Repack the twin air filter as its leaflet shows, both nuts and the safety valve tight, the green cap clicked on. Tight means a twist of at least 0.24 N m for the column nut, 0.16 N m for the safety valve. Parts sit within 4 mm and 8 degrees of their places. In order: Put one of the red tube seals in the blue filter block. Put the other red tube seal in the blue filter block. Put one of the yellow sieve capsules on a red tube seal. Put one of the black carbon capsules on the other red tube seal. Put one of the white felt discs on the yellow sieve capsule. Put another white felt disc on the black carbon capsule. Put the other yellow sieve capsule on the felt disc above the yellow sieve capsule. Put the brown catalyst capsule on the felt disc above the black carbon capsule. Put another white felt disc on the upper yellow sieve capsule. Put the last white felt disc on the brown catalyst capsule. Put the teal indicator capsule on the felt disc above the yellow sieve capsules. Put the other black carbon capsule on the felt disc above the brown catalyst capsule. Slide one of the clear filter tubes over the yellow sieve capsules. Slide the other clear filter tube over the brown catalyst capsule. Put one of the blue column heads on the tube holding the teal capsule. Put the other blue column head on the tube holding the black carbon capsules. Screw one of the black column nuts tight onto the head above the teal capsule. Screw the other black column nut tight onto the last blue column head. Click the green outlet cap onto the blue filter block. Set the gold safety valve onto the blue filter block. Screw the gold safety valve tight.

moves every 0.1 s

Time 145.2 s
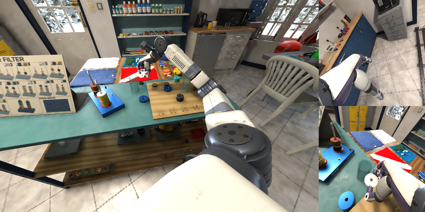C544 R472581403477594476434503575025t516519607i517574607m506545564r490542557l478541552e558576356 L358563117500600500564500577096t515512623i521394624m504394625r487393622l472396602e448547114 E457544

R456464489
R455467489
R451472488501500501500
R448477488
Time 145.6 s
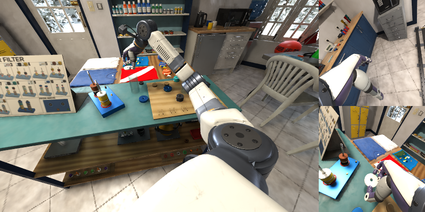C544 R453567398477594476434503575025t516519607i517574607m506545564r490542557l478541552e539570359 L358563117500600500564500577096t515512623i521394624m504394625r487393622l472396602e448547114 E457544

R446486487
R445492487500501501500
R444498486e458488495
R444501486
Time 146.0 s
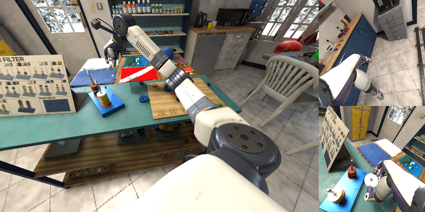C544 R431563393476594476434502575025t516519607i517574607m506545564r490542557l478541552e520565358 L358563117500600500564500577096t515512623i521394624m504394625r487393622l472396602e448547114 E457544

R445504487
R446505487
R455504489
R468504492
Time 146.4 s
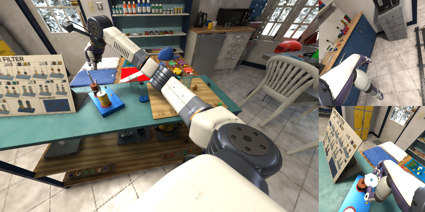C544 R409564387476594476434503575025t516519607i517574607m506545564r490542557l478541552e504560353 L359563117501600500564500577096t515512623i521394624m504394625r487393622l472396602e448547114 E457544

R484502496
hold
hold
hold
